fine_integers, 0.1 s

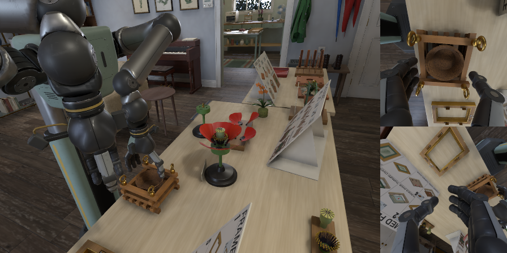R 529 -373 320, 1 1 -100, -80 59 0, 21, tips 0 -20 145, 23 18 147, 0 19 147, -23 18 147. L 408 -127 117, -2 1 -100, 100 -8 -2, 105, tips 0 62 145, 23 -59 147, 0 -61 146, -23 -60 147. Base. Camera 836 -602 607, -40 78 -48, 91 42 -7
52912,-37321,31975,-14094,27953,12,2051,0,-1953,14471,2303,1760,14671,0,1868,14688,-2303,1777,14657,40831,-12706,11749,-23001,-21134,132,10505,0,6220,14481,2303,-5931,14677,0,-6055,14638,-2303,-5986,14692,0,0,0

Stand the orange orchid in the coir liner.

52884,-37321,31990,-14093,27951,6,2023,0,-1946,14481,2303,1793,14682,0,1904,14705,-2303,1810,14667,40846,-12781,15056,-22994,-21110,137,10521,0,6224,14486,2303,-5968,14671,0,-6060,14626,-2303,-5940,14684,-13,9,1
